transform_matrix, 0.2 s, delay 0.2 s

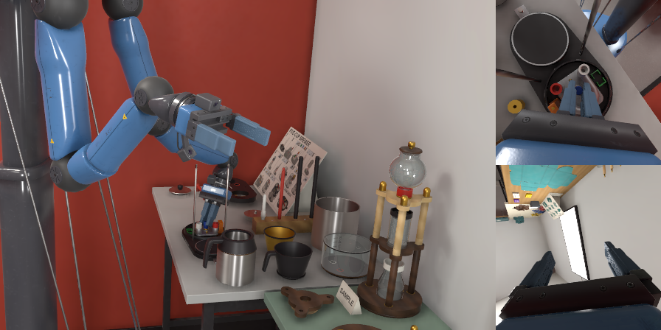R 506 -466 545, 85 -49 -21, 50 87 0, 94. L 321 367 50, -21 -46 -86, -91 41 1, 14. Base. Camera 587 -1434 781, -7 96 -28, 99 10 7
right matrix: -0.177 0.498 0.849 0.506 0.106 0.867 -0.487 -0.466 -0.979 0.004 -0.206 0.545; gripper: 0.094
left matrix: -0.353 -0.911 -0.211 0.321 -0.789 0.412 -0.456 0.367 0.503 0.005 -0.865 0.050; gripper: 0.014
base: 0.000 0.000 0.000

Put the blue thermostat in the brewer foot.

right matrix: -0.178 0.498 0.848 0.509 0.104 0.867 -0.488 -0.463 -0.978 0.001 -0.207 0.545
left matrix: -0.352 -0.912 -0.209 0.320 -0.793 0.410 -0.451 0.364 0.497 0.007 -0.868 0.041; gripper: 0.000
